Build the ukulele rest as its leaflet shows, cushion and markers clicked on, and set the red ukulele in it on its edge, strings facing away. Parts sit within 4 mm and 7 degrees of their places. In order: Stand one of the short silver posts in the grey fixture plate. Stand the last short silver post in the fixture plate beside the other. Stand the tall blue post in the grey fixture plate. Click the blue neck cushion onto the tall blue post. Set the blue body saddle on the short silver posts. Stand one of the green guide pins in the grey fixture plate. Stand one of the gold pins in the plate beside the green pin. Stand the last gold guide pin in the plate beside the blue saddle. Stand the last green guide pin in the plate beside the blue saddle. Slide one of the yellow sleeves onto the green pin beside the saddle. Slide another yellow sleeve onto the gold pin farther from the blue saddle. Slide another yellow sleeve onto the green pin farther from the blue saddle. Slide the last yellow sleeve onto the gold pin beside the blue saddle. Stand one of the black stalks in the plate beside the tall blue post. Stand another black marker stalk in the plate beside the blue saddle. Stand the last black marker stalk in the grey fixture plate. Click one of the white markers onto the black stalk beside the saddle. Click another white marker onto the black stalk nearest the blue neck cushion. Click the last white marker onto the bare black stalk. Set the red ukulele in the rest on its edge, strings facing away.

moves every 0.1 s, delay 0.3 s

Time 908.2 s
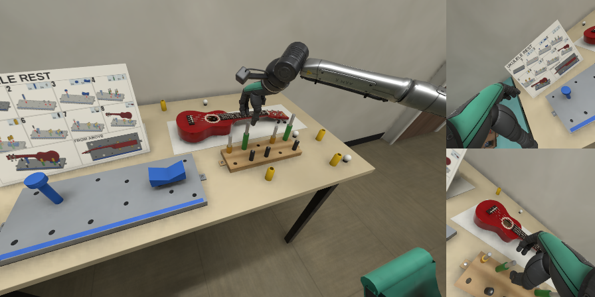C543 R527578375499600500466500594042t515518625i524575626m506575625r490541566l478539560e603533300 L370538288500600500533500406096t515512623i521394624m504394625r487393622l472396602e379531191 E480536

R500531500t499504500i500494500m500495500
R500522500t500504500i500494500m500495500
R500511499t500505500i500493500m500495500
Rt500505500i500493500m500495500
Rt500505500i500493500m500495500
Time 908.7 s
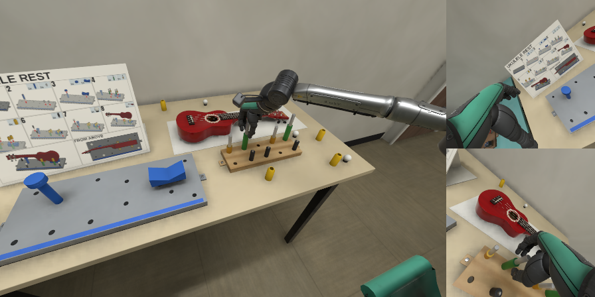C543 R527595375501600500466500594027t515525625i524566626m506568625r490541566l478539560e603537301 L370538288500600500533500406096t515512623i521394624m504394625r487393622l472396602e379531191 E480536

Rt500505500i500493499m500495500
Rt500500499i500498499m500495500
Rt500500499m500495500
Rt501505499i499496499m500499500
Rt501511498i499494499m500499499r500500499l501500498
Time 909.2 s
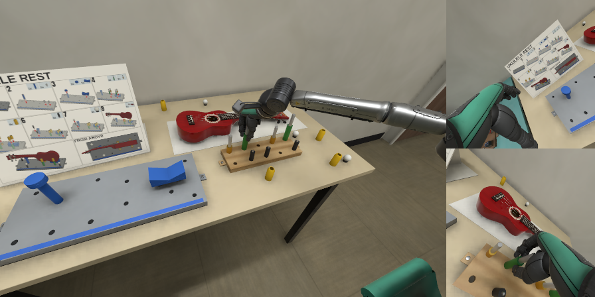C543 R527596375501600500466500594015t515530625i524558626m506561625r490541566l478539560e603537301 L370538288500600500533500406096t515512623i521394624m504394625r487393622l472396602e379531191 E480536

Rt501513497m500499498r500500497
R500500500i499494498m500497498l501500497
Rt501510498r500500497
Ri498493498m499495498r500500497l501500497
R500498500t502510498r500500497
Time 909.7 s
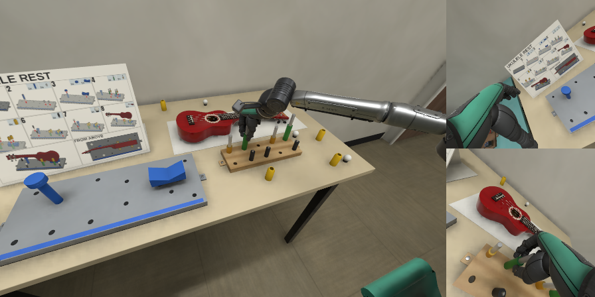C543 R527596375501600500466500594013t514531624i525558626m507560625r490541564l479539558e603537301 L370538288500600500533500406096t515512623i521394624m504394625r487393622l472396602e379531191 E480536

R500490500r500500497l500500498
R500479500r500500497l500500498
R500467500t502511497l500500498
R499458499t502512497i498493497r500501497l500501498
R494452496t502513496i498492497l500501498e499486501
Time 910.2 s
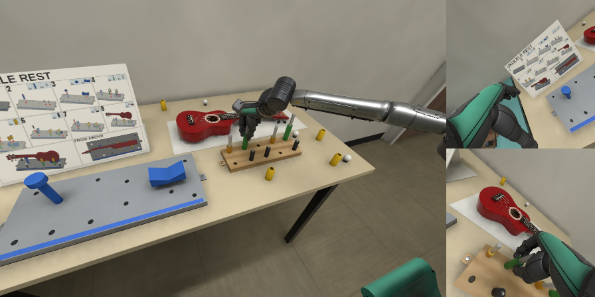C543 R527594375501600500466500594013t514531625i524557626m506560625r490540560l479539555e603536300 L370538288500600500533500406096t515512623i521394624m504394625r487393622l472396602e379531191 E480536

R487453491m500495498e496484503
R474463483t503513496r499501499l500501499
R463475475l500501499
R458490470
R457499469r500501499
